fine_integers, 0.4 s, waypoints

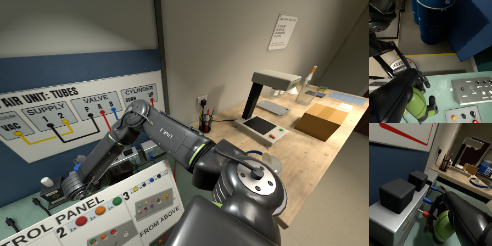R 480 -204 37, 24 -29 -93, -32 -92 20, 2, tips 18 34 107, 19 57 108, 7 45 63, -10 43 56, -22 42 50. L 400 300 352, 56 39 -73, 82 -14 56, 12, tips 18 -28 106, 17 -66 108, 7 -44 74, -10 -40 66, -21 -39 60. Base. Head -56 36. Camera 73 -72 577, 45 -67 -59, -83 -56 0
47956,-20407,3657,28257,-4335,4154,215,1803,3368,10721,1881,5713,10818,666,4453,6266,-1032,4290,5561,-2194,4169,5043,40021,30015,35157,19940,19755,10948,1176,1760,-2816,10632,1735,-6610,10762,654,-4375,7370,-989,-4024,6585,-2144,-3867,5963,0,0,0,-9818,6341

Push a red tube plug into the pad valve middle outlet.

47567,-20185,3857,28258,-4351,4149,41,1981,5422,9282,2266,3776,9396,667,4455,6258,-1066,4235,5601,-2156,4168,5049,39859,30080,35199,20080,19680,10928,1186,1686,-2717,10588,1708,-6655,10745,654,-4356,7305,-989,-4094,6536,-2119,-3869,5972,37,16,4,-9796,6343
